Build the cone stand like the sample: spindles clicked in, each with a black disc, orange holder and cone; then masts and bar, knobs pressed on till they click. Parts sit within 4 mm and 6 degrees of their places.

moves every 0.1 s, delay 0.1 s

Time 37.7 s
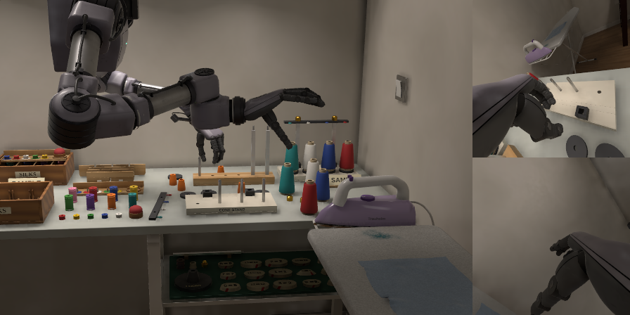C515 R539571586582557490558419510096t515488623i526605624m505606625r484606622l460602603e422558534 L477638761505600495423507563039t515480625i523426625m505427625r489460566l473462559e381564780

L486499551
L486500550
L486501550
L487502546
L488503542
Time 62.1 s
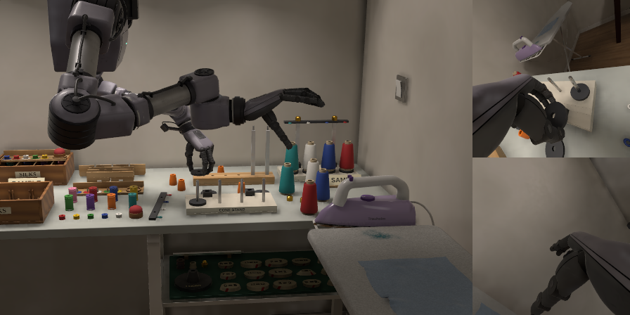C515 R539571586582557489557419510096t515488623i526605624m505606625r484606622l460602603e422559534 L471645745501600499423501563049t515487624i523424626m505422625r489460558l473462554e375579759

L533488461r500499499l500499498
L527493467
L521498475
L513504486r500498499l500499499
L506507493
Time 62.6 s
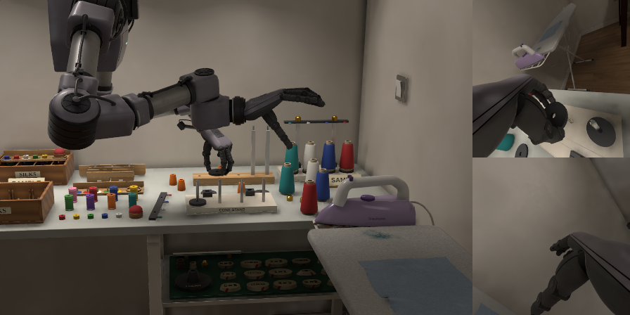C515 R539571586582556489557419510096t515488623i526605624m505606625r484606622l460602603e422559534 L486640727501600499423501563049t515487624i523424626m505422625r488458556l472461551e390594730

L501505498
hold
hold
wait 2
L500503500
L499505500
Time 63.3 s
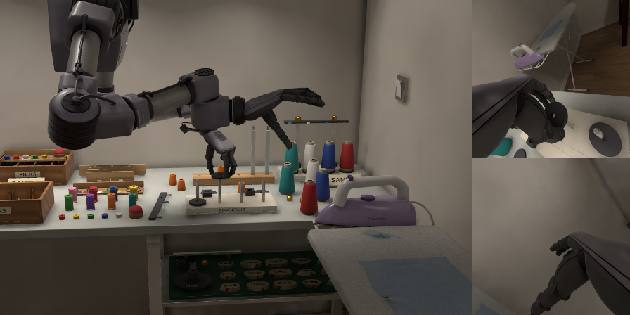C515 R539571586582557489558419510096t515488623i526605624m505606625r484606622l460602603e422558534 L488642725501600499423501563049t515487624i523424626m505422625r488457556l472460550e392595727

L499506500
L500509500
L500514500
L500520500
L500529500
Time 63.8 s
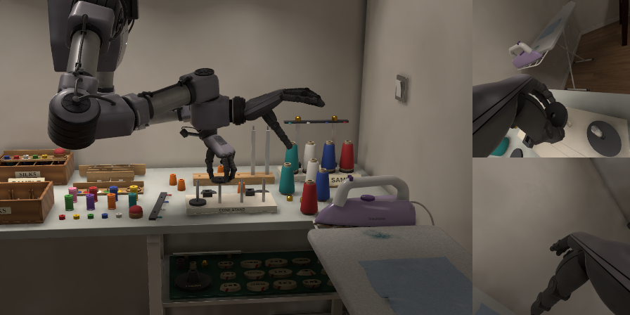C515 R539571586582557489557419510096t515488623i526605624m505606625r484606622l460602603e422558534 L488648725501600499423501563049t515487624i523424626m505422625r488457556l472460550e392596726

L500533500
L500530500
L500524500
L500516500
L500510500
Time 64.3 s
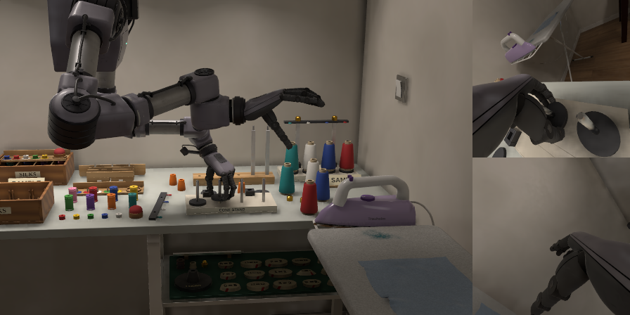C515 R539571586582557489557419510096t515488623i526605624m505606625r484606622l460602603e422558534 L488663725501600499423501563049t515487624i523424626m505422625r488457556l472460550e394596724

L500505500
hold
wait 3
Lt500494499i500503499m500504499
L500499500t500501500i500501500m500501500
Li500499500m500499500
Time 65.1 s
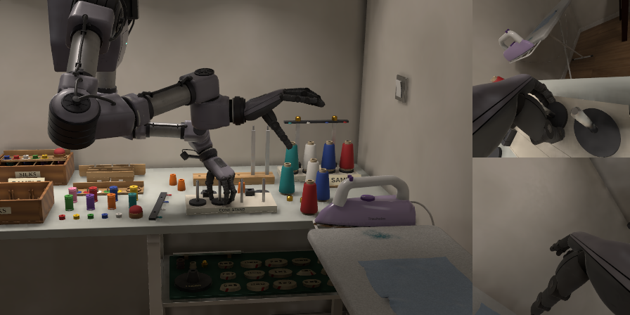C515 R539571586582557489558419510096t515488623i526605624m505606625r484606622l460602603e422558534 L488665725501600499423501563050t515487624i523424626m505422625r488457556l472460550e395596724

L500497500
L500491500t501500500i500498500m500498500
L500484500t500501500i500498500
L500474501t500505500i501495500m500495500
L499467503500499500500t500507500i501490500m500492500r500502504l500501504
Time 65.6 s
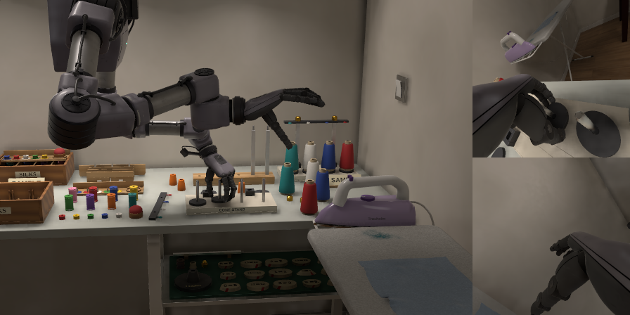C515 R539571586582557489558419510096t515488623i526605624m505606625r484606622l460602603e422558534 L488661725501600499423501563053t515489624i523422626m505420626r488457556l472460550e394596724

L497462511500498500500t500509500i501488500m500489500r500501505l501502506
L494461521500496500500t500509500i501489500m500490500r500501505l501502506
L491474534500494501500t500505500r500501506l500501505
L488491543500492501500
L487501547500491500500r500501504l500500502
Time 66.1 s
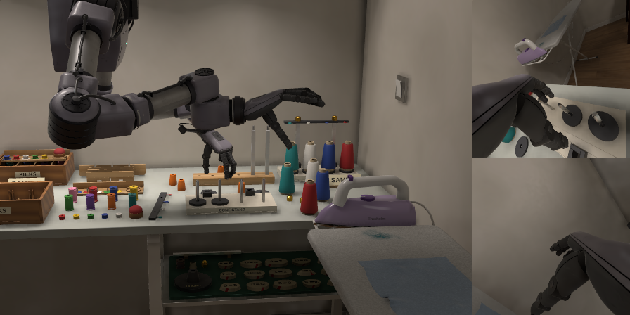C515 R539571586582557490558419510096t515488623i526605624m505606625r484606622l460602603e422558534 L485643736501600499418501558079t515501624i525407626m505407626r489459563l473462558e385590744

L486506548500491500500r500501502
L487513546500491500500l500500501
L488521543500492500500
L490530534500494499500
L493535524500495499500
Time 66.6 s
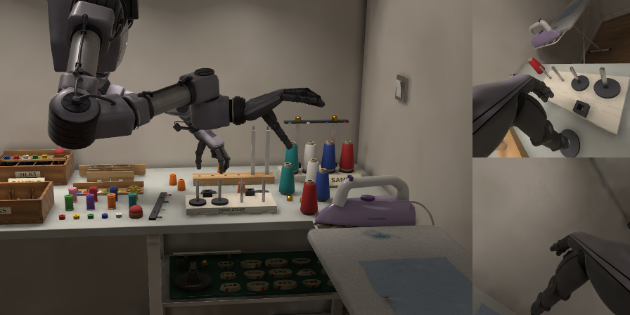C515 R539571586582557490558419510096t515488623i526605624m505606625r484606622l460602603e422558534 L478650760501600499410501544079t515501624i525407626m505407626r489460566l473462559e380578764

L496534513
L498529506
L500520502
L500514500
hold
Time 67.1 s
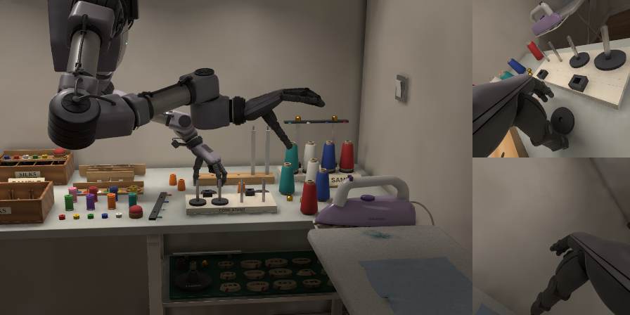C515 R539571586582557489557419510096t515488623i526605624m505606625r484606622l460602603e422558534 L477664765501600499409502541079t515501624i525407626m505407626r489460566l473462559e384582760

hold
L500500500
hold
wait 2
L500505500t500497500i500502500m500503500
L500510499501499501500t500495500i500503500m500505500
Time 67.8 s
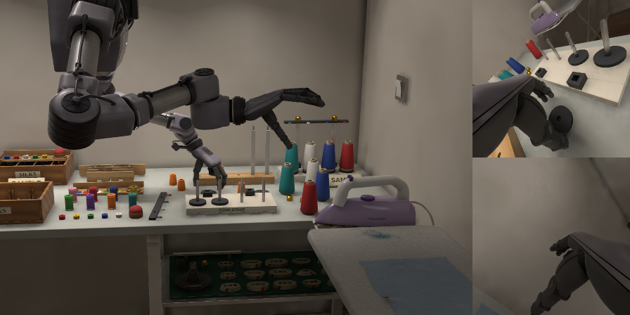C515 R539571586582557489558419510096t515488623i526605624m505606625r484606622l460602603e422558534 L477666766501600499409502541079t515501624i525407626m505407626r489460566l473462559e384583759

L500513499t500495500i500503500
L500512500500500500500t500495500i500503500m500505500
L500509501t500495500i500503500m500505500
L500505501t500495500i500503500m500505500
Lt500496500i500503500m500505500
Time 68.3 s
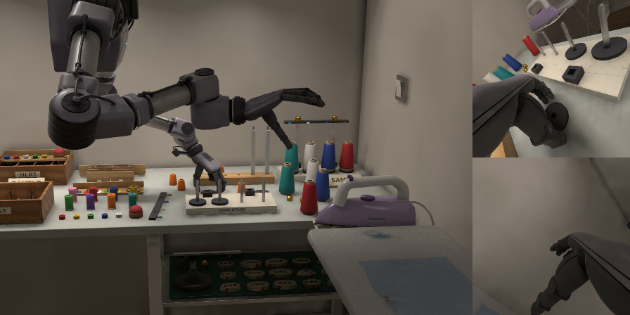C515 R539571586582557489557419510096t515488623i526605624m505606625r484606622l460602603e422558534 L477671765501600500409501541067t515494624i524411626m505413626r489460566l473462559e387586756

Lt500496500i500504500m500505500
Lt500496500m500505500
Lt500496500i500504500m500505500
Lt500496500i500504500m500506500
Lt500496500i500504500m500506500
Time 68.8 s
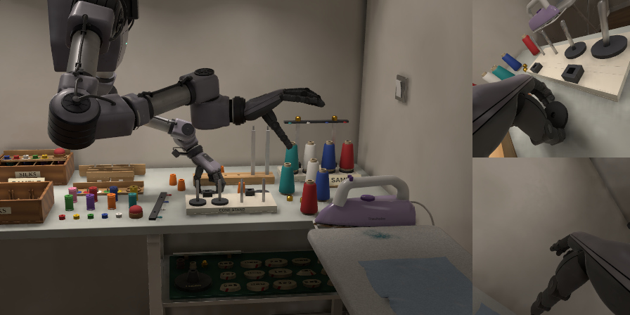C515 R539571586582557489558419510096t515488623i526605624m505606625r484606622l460602603e422558534 L477672766501600500409501541055t515489624i524416626m505421626r489460566l473462559e387586756

Lt500501500i500504500m500501500
Lt500501500i500505500
L500497500i500505500
L500491499i500505500
L501483498t500499500i500501500m500501500
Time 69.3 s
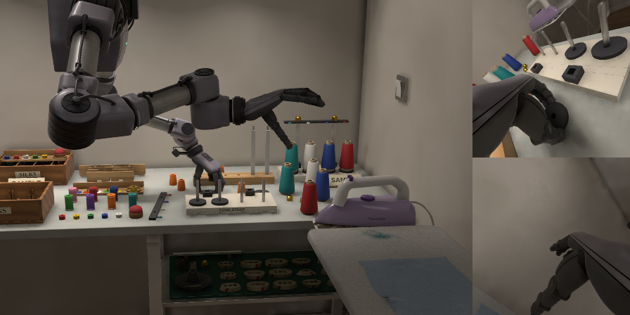C515 R539571586582557489558419510096t515488623i526605624m505606625r484606622l460602603e422558534 L477670765501600500409501541051t515490624i523423626m505423626r489460566l473462559e386585756

L502477497t500494500i500502499m500504499
L506469493500502500500t500489499i500504499m500506498r500500497l500500498
L510464487500503500500t500499500i500502500m500502500r500500501l500501500
L516465480500504500500t500499500i500504500m500503500r500500501
L521467473500505500500t500498500i500504500m500503501l500500501
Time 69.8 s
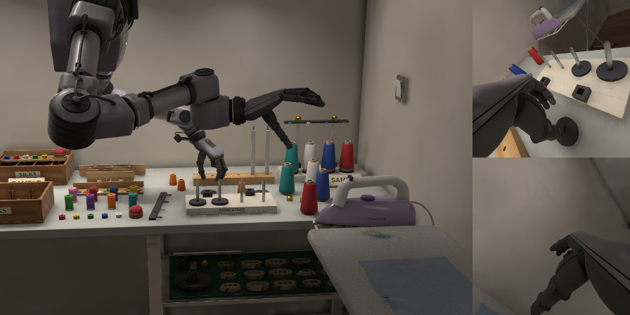C515 R539571586582557489558419510096t515488623i526605624m505606625r484606622l460602603e422558534 L481653760501600500410501544042t515484624i523427625m505427625r489460566l473463559e383582759

L525473468500506500500t500495500i500505500m500505500
L527479466499507500500t500495500i500504500m500504500
L529484463499507500500t500495500i500504500m500505500
L529488464500507500500t500496500i500504500m500505500
L528490464500507500500t500496500i500504500m500505500
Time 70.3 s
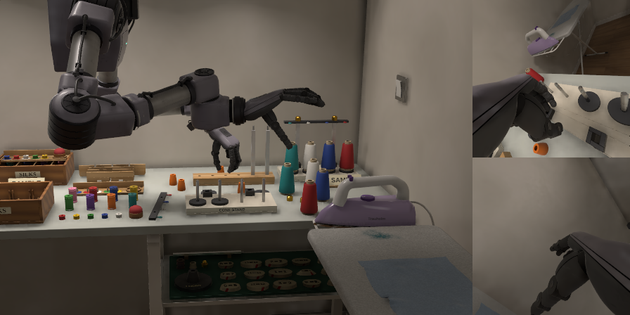C515 R539571586582557489557419510096t515488623i526605624m505606625r484606622l460602603e422559534 L494643743501600500416501554030t515478624i522433625m505433625r489460566l473462559e393591747

L527492466500507500500t500496500i500504500m500505500
L523496471500506500500t500496500i500504500m500505500
L518499477500505500500t500495500i500504500m500505500
L509504488t500495500i500504500m500505500
L504506495t500495500i500505500m500505500
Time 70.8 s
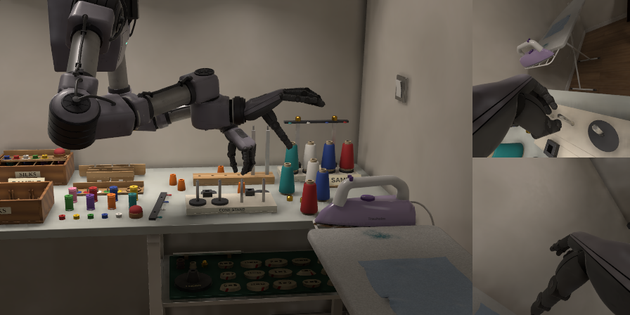C515 R539571586582557489557419510096t515488623i526605624m505606625r484606622l460602603e422559534 L506641728501600500422501563017t515472624i522439625m505441625r489460566l473462559e409597728

L501505499t500495500i500505500m500505500
Lt500495500i500505500m500505500
Lt500495500i500505500m500505500
Lt500495500i500505500
Lt500495500
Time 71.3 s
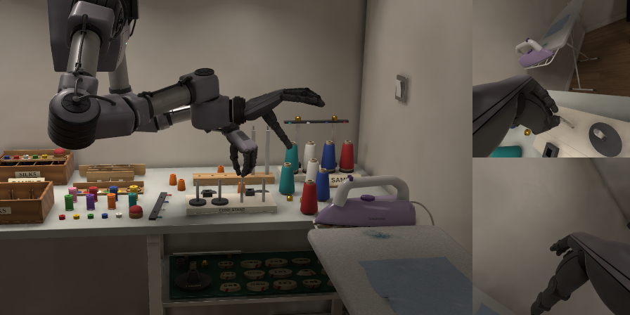C515 R539571586582557489558419510096t515488623i526605624m505606625r484606622l460602603e422558534 L506642727501600500422501563001t515464624i521447626m505449625r489460566l473462559e411597726

Lt500495500
Lt500495500
Lt500499500i500501500
L499500501t500498499i500502499m500501499
L496499505500499500500t500508501i501492502m500490502
L491499511500498500500t499526501i502478502m500472502
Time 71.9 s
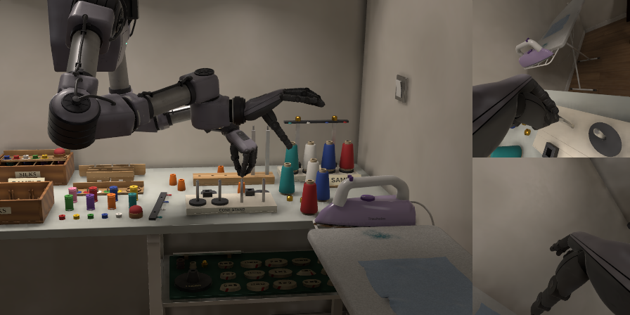C515 R539571586582557489557419510096t515488623i526605624m505606625r484606622l460602603e422558534 L506642727501600500422501562000t515461625i521449626m505450625r489460566l473462559e410597727

L485501520500497500500t500538500i504461500m500461501
L480503527500495500500t500532499i503469499m500471499
L475506532500494500500i502478497m500480497
L472508535500493500500m500491499
L471509537500493500500m500495499
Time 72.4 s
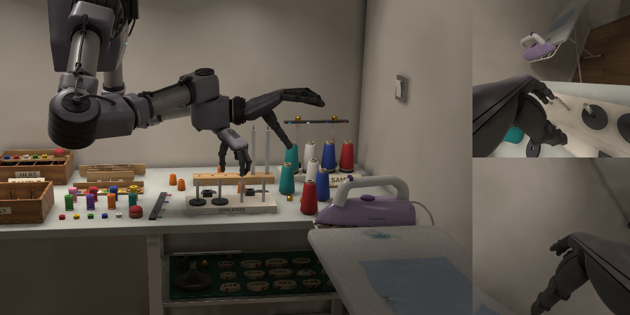C515 R539571586582557490558419510096t515488623i526605624m505606625r484606622l460602603e422558534 L498643738501600500418501557072t515498625i524410626m505411626r489460566l473462559e400594739

L471510537500493500500
L472515536500493500500
L474519533500494500500
L477525529500494500500
L481529524500495500500
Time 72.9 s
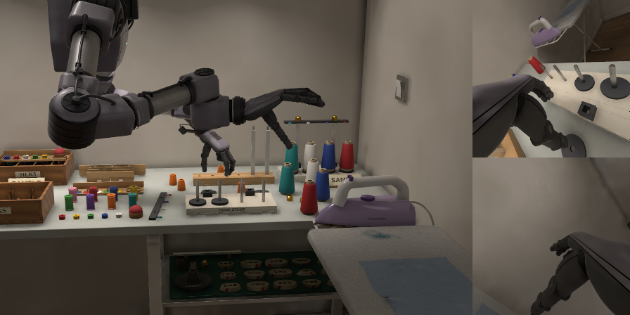C515 R539571586582557490558419510096t515488623i526605624m505606625r484606622l460602603e422558534 L483650758501600500411501546079t515500625i525407625m505406625r489460566l473462559e384583759

L488529515500497500500
L493526508
L498519503
L500512501
L500505500
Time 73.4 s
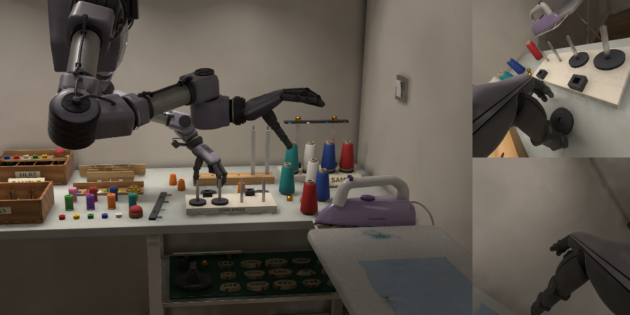C515 R539571586582557489558419510096t515488623i526605624m505606625r484606622l460602603e422558534 L477664766501600499409501542079t515500625i525407625m505406625r489460566l473462559e384583759

L500502499
hold
L500500500
hold
hold
hold
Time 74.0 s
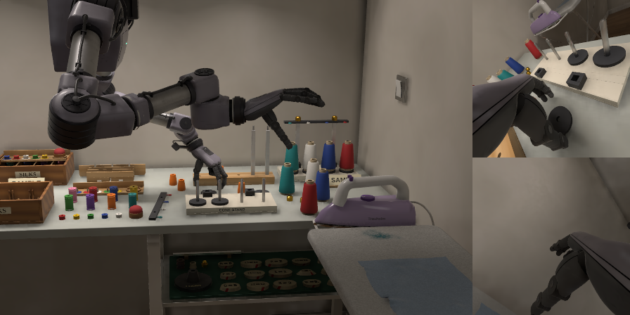C515 R539571586582557489558419510096t515488623i526605624m505606625r484606622l460602603e422558534 L477665765501600500409501542079t515500625i525407625m505406625r489460566l473462559e384583759

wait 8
L500505500500499500500
L500511501
L501513501
L501513501
L500510500
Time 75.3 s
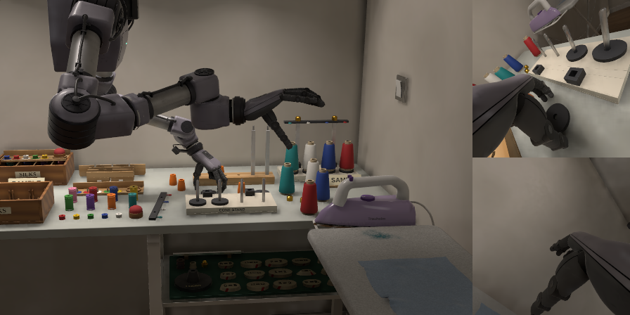C515 R539571586582557489557419510096t515488623i526605624m505606625r484606622l460602603e422558534 L477671766501600500409501541079t515500625i525407625m505406625r489460566l473462559e387585756

L499505500
L500502501
hold
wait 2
L501500500t499497500i499505501m500504501
Lt499496500i499507501m500505501
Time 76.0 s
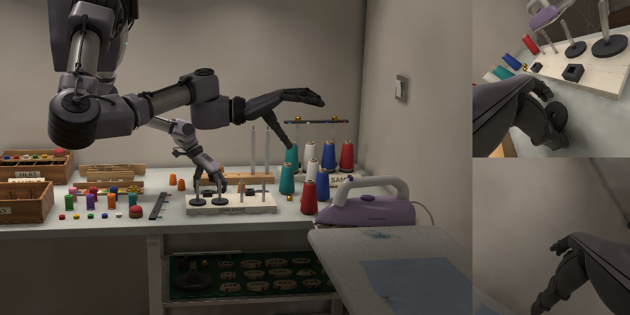C515 R539571586582557489558419510096t515488623i526605624m505606625r484606622l460602603e422558534 L477672766501600500409501541079t516500625i525407625m505406625r489460566l473462559e388586756

Lt500496500m500505500
L499501500t500496500m500505500
L498501500t500496500i500503500m500505500
Lt500496500m500505500
Lt500496500m500505500
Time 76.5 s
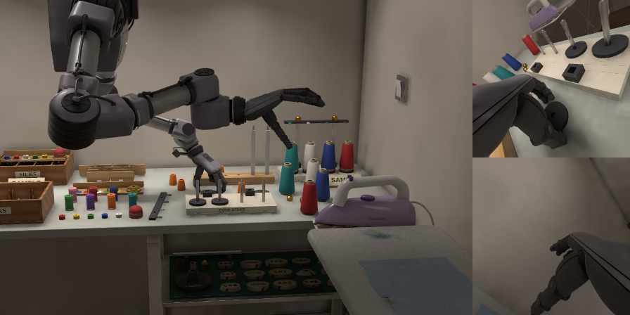C515 R539571586582557489557419510096t515488623i526605624m505606625r484606622l460602603e422558534 L477672766501600500409501541067t515495624i524414626m505412625r489460566l473462559e387586756

Lt500495500i500503500m500505500
Lm500505500
Lt500495500m500505500
Lt500495500i500503500m500505500
Li500503500m500505500
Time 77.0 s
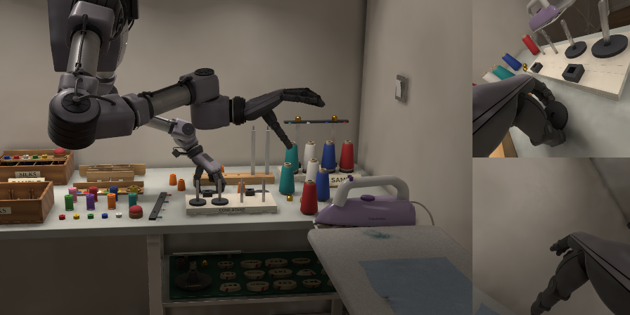C515 R539571586582557489557419510096t515488623i526605624m505606625r484606622l460602603e422558534 L477672766501600500409501541059t515492624i524417626m505419625r489460566l473462559e387586756

Lt500495500i500504500m500505500
L500500500t501495500i500504500m500505500
L500497500t501500500i500505500m500501500
L500492499i499506500
L501484498i499506500
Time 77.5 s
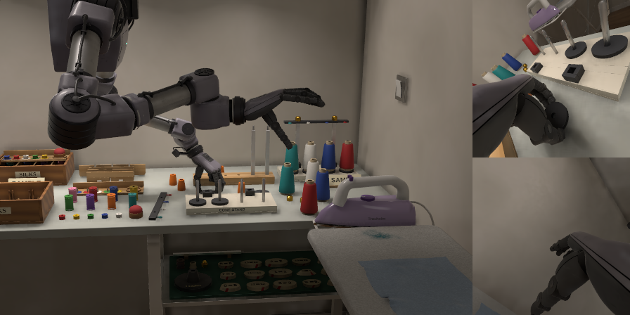C515 R539571586582557489558419510096t515488623i526605624m505606625r484606622l460602603e422558534 L477671766501600500409501541052t515489624i523422626m505423626r489460566l473462559e387585756

L503477497i500503500
L506469492499501500500t500493500i500502499m500503499
L511463487499503500500t500488500i500503499m500505499r500500497l500500498
L516464480500504500500t500485499i500505499m500506499
L521466473500505500500t501487499i500506499r500500497l500500497
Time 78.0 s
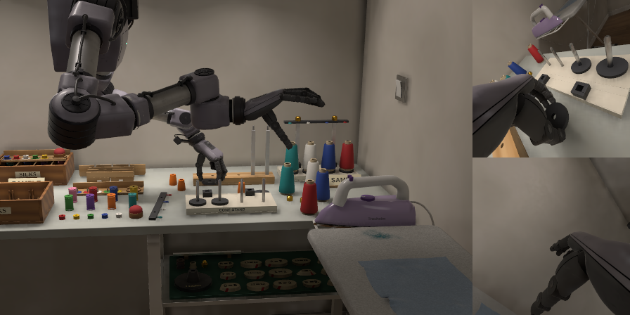C515 R539571586582557490558419510096t515488623i526605624m505606625r484606622l460602603e422558534 L479658762501600499409501542050t515489625i523424626m505425625r489460566l473462559e383582760

L525473467500506500500t501487499i499507499m500507499r500500497
L527480465500507500500m500507498r500500497l500500498
L529484463499508500500l500500498
L529487463499508500500r500500497l500500498
L529490463500507500500
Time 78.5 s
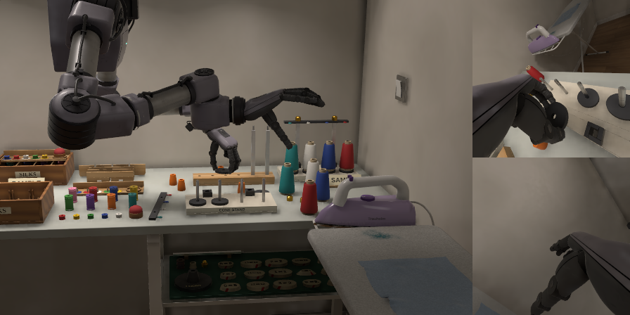C515 R539571586582557489557419510096t515488623i526605624m505606625r484606622l460602603e422559534 L494643743501600499416501554048t515488625i523425625m505425625r489460560l473462555e397593743

L526493465500506500500r500499497l500499498
L522496471500506500500
L517499478500505500500
L511503487r500499499l500499498
L505506494
